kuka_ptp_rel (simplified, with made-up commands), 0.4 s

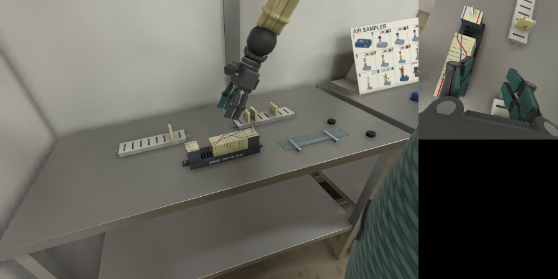R joints 157 18 -7 128 43 -21 70, 622 -258 125, 28 40 -87, 82 -57 0, 66. Torso joints 604. Base. Camera 232 259 457, 57 -59 -57, -76 -64 -10

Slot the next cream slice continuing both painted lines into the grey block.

PTP_REL {A1 0.48, A2 4.03, A3 -9.99, A4 -5.50, A5 -6.18, A6 -7.51, A7 -3.06}
